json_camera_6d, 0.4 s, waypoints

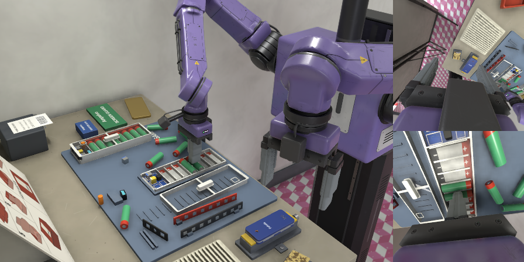R -6 74 1184, -1 86 51, -57 -42 70, 0. L 164 93 704, 0 86 51, -80 -31 52, 94. Base. Camera 1505, 0 -86 -51
{"right": {"position": [-0.006, 0.074, 1.184], "rotation": [-0.819, 0.282, -0.500, -0.574, -0.420, 0.703], "gripper": 0.000}, "left": {"position": [0.164, 0.093, 0.704], "rotation": [-0.602, 0.404, -0.689, -0.799, -0.309, 0.516], "gripper": 0.094}, "base": [0.000, 0.000, 0.000]}

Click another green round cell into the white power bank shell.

{"right": {"position": [-0.006, 0.087, 1.192], "rotation": [-0.819, 0.290, -0.495, -0.574, -0.420, 0.703], "gripper": 0.001}, "left": {"position": [0.162, 0.095, 0.703], "rotation": [-0.602, 0.406, -0.688, -0.799, -0.308, 0.516], "gripper": 0.094}, "base": [0.000, 0.000, 0.000]}
